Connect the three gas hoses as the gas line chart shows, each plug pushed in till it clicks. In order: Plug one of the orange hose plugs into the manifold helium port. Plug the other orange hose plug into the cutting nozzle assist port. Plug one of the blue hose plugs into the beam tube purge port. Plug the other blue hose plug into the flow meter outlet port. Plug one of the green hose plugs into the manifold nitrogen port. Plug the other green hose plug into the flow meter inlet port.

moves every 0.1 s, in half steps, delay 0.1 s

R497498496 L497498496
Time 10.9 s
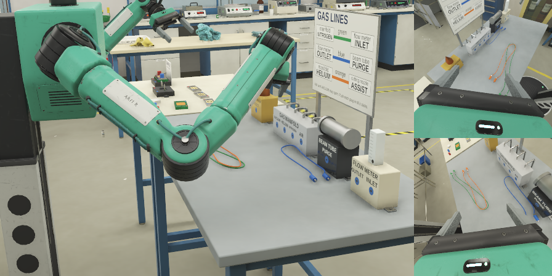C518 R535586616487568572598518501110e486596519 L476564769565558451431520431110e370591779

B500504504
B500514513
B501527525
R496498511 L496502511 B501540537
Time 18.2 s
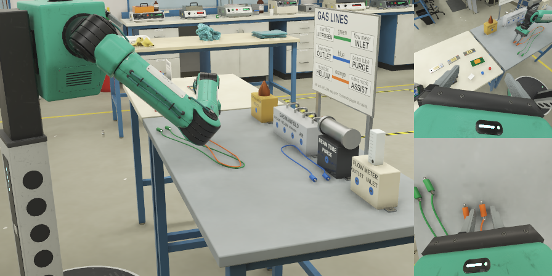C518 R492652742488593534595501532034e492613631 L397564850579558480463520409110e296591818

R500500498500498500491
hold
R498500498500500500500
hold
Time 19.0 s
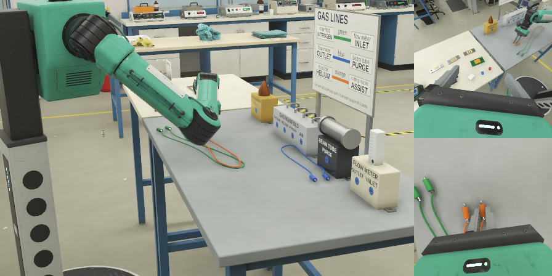C518 R492652742488593534595500532012e492613631 L397564850579558480463520409110e296591818

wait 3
R500482498
R502464496500504500500
R506448492502514500500
R510446486502526500500
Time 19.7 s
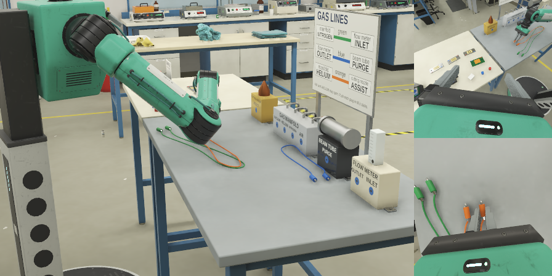C518 R492650742488593534595500532012e493612631 L397564850579558480463520409110e296591818

R520450478500534500500
R528458470500536500500
R534468464500538500500
R534474462500538500500
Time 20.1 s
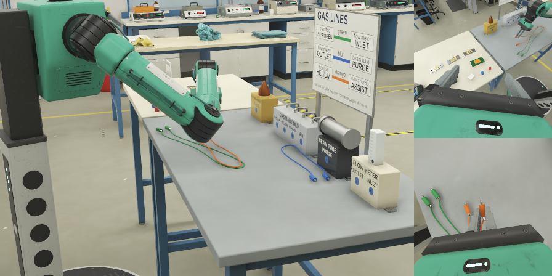C518 R496639738497593536600500509012e495610628 L397564850579558480463520409110e296591818

R536480460500536500500e494502474
R538486458500536500500
R540490458500538500500
R540490458500538500500
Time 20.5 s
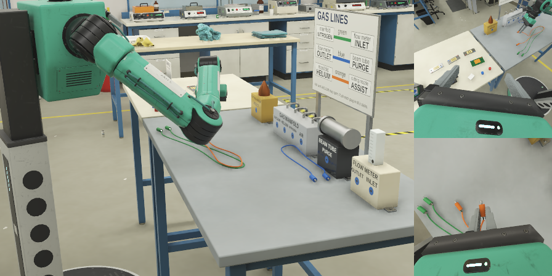C518 R504635730506593535598500482012e494610622 L397564850579558480463520409110e296591818

R538494458500536500500
R542494456500536500500
R542496458500538500500
R542498458500538500500
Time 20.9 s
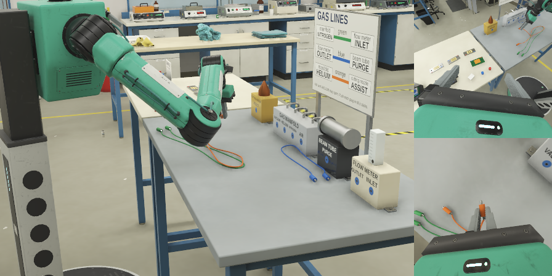C518 R513634722515593533590500457012e493609616 L397564850579558480463520409110e296591818

R540502458500538500500
R542502458500538500500
R542504458500536500500
R544504460500536500500
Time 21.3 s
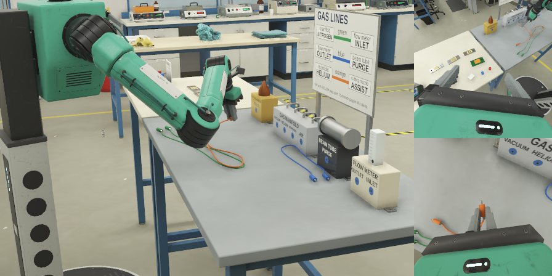C518 R522634713523593527575501434012e491609611 L397564850579558480463520409110e296591818

R544506462500538500500
R546508464500538498500
R546514468500536498500
R546516472500536500500
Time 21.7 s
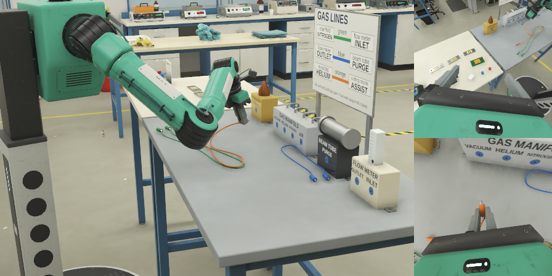C518 R531635706530593520554501416012e490609609 L397564850579558480463520409110e296591818

R546520480500536500500
R544524486500534500500
R538526496500524500500
R532522500500512500500
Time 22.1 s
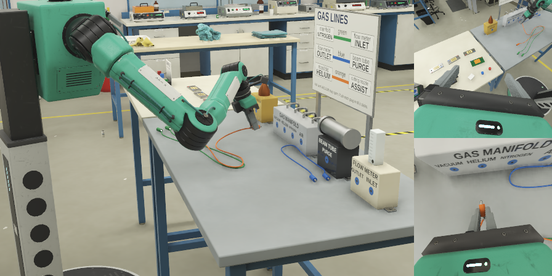C518 R541640702534593512531501405012e490610611 L397564850579558480463520409110e296591818

R518512502
hold
R500498498500500498500
hold
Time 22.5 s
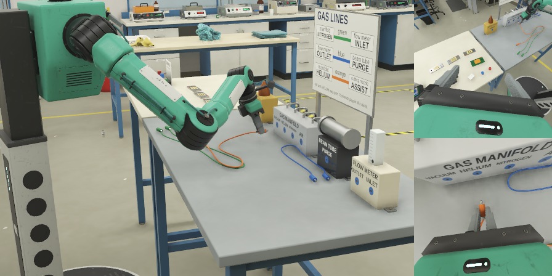C518 R545643702534594510526500403012e490611614 L397564850579558480463520409110e296591818

hold
R522502502
R542506506
R552504508
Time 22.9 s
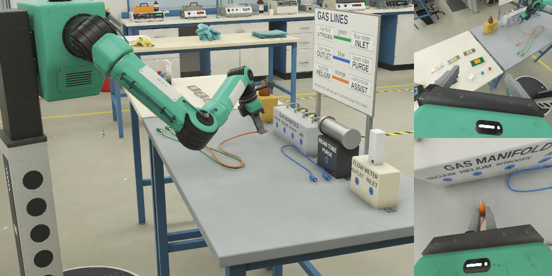C518 R546643702535593509526500403012e491611615 L397564850579558480463520409110e296591818

R548502508
R538498508
R528498506
R522498504
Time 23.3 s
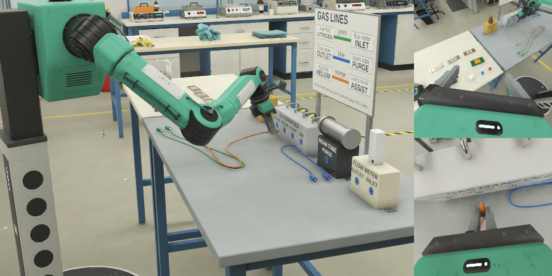C518 R556645705534594509526500403012e494609620 L397564850579558480463520409110e296591818

R520498502
R520498502
R520498502
R524500504
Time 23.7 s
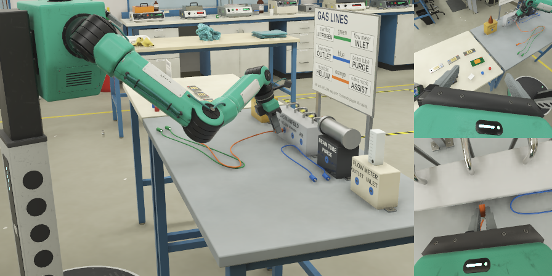C518 R561644706534594509526500403012e495608622 L397564850579558480463520409110e296591818

R528500504502502498500
hold
hold
R508500498
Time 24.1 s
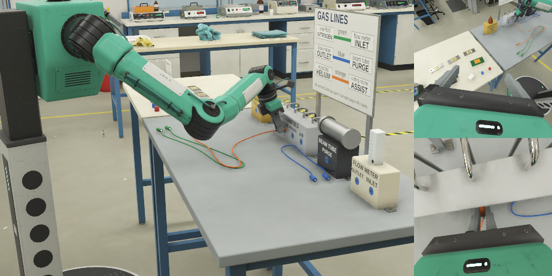C518 R563644707533594509526500403012e496607625 L397564850579558480463520409110e296591818

R498500496
R496500496
R496500496
hold
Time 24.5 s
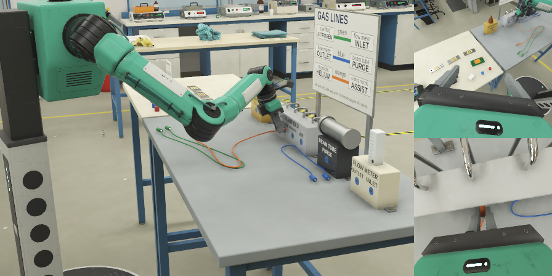C518 R563644707534593509525500403012e496608623 L398564850579559480463520409110e296591818

hold
R496500496500500500521
hold
hold
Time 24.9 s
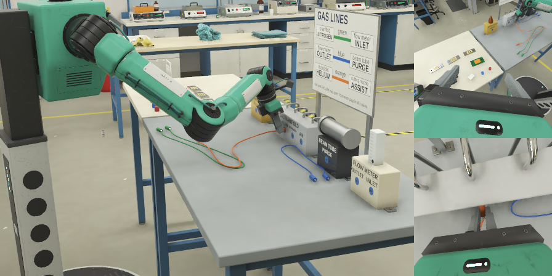C518 R563644707535593510525501403018e496608623 L397564850579558480463520409110e296591818

hold
R498496498
R486486494
R470472492500498500500e494504490
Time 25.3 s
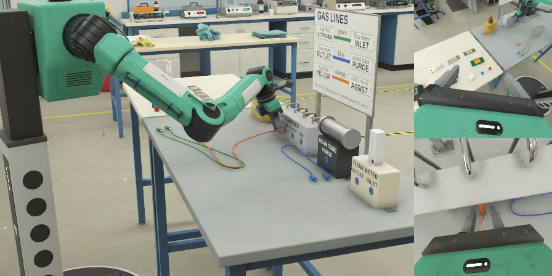C518 R562644706535593510525500403033e495608623 L397564850579558480463520409110e296591818

R450460492500490500500
R438456493500482500500
R436460499500472500500
R438470505500464500500
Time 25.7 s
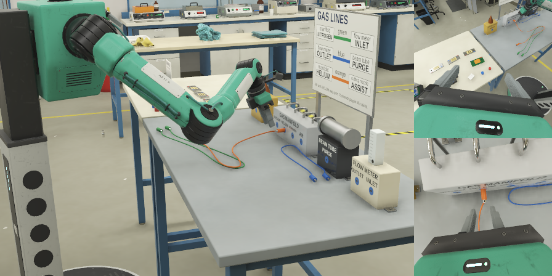C518 R552636705534593513534500406033e494608618 L397564850579558480463520409110e296591818

R438478509500462500500
R438482513500462500500
R438486515500462500500
R438488517500460500500
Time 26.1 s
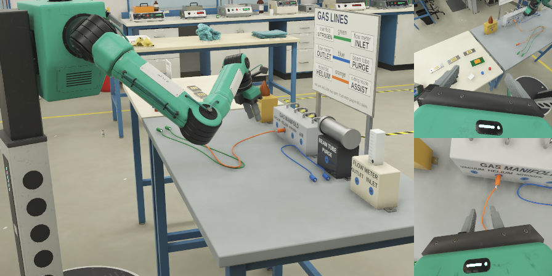C518 R539632708530593521558500419033e493607612 L397564850579558480463520409110e296591818

R438492519502460500500
R438494521502462500500
R438496521500462500500
R438496521500462500500
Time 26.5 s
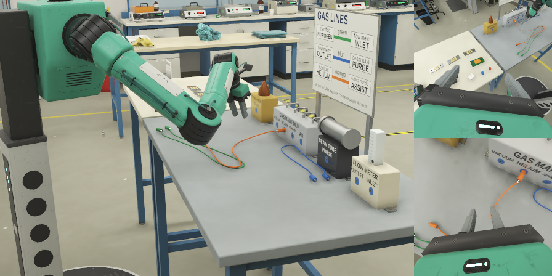C518 R528630712524593528576500435033e493606610 L397564850579558480463520409110e296591818

R438498523502462500500
R438498523502462500500
R438500523500462500500
R440502523500460500500
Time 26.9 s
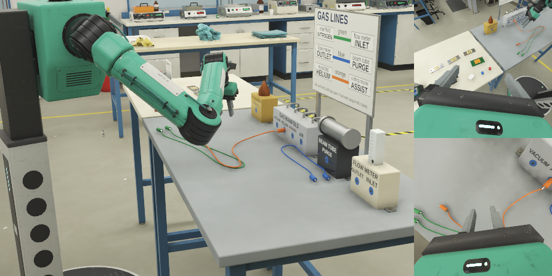C518 R513630718514593535592500462033e493606611 L397564850579558480463520409110e296591818

R440504523502462500500
R440506525502462500500
R438508525502462500500
R442510525500462500500
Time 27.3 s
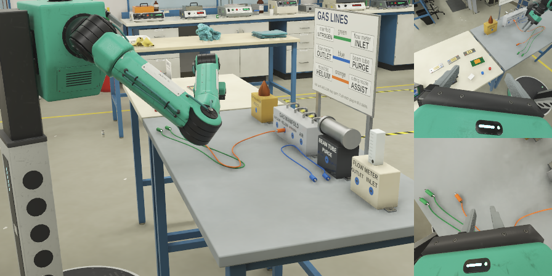C518 R502631723506592538599500486033e493607614 L397564850579558480463520409110e296591818

R442514525500462500500
R446518525502462500500
R450524524502464502500
R458530524502466502500
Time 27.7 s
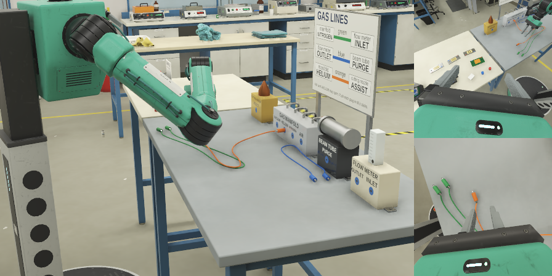C518 R490634729495592538599499513033e493609618 L397564850579558480463520409110e296591818

R472534520500474500500
R482534516500482500500
R492520508
hold
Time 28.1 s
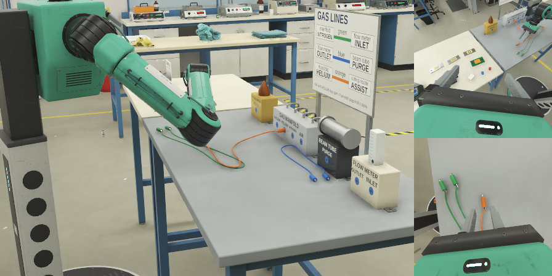C518 R484641734487592537595500533033e493612623 L397564850579558480463520409110e296591818

hold
R498516508
R496534518500502500500
R496540520e484524518
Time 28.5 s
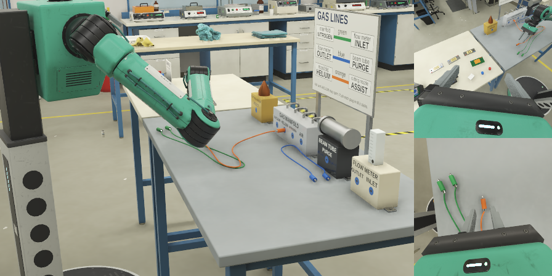C518 R483645735487592537594500533033e492612624 L397564850579558480463520409110e296591818

R498534512502502500500
R498528506
R498520500
R498510500
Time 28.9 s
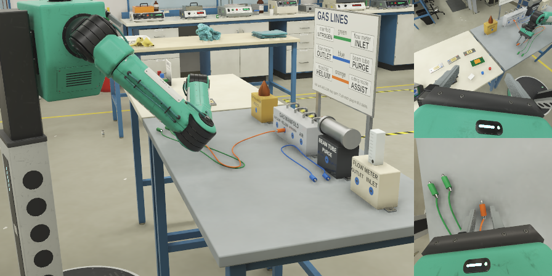C518 R483651738487592537595500532033e489616626 L397564850579558480463520409110e296591818

R500504498
R500504498500502500491
hold
hold
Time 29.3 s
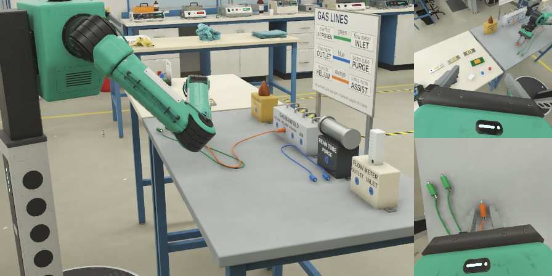C518 R483652738487592538595500532025e489617626 L397564850579558480463520409110e296591818

hold
R500504498500500498475
hold
hold
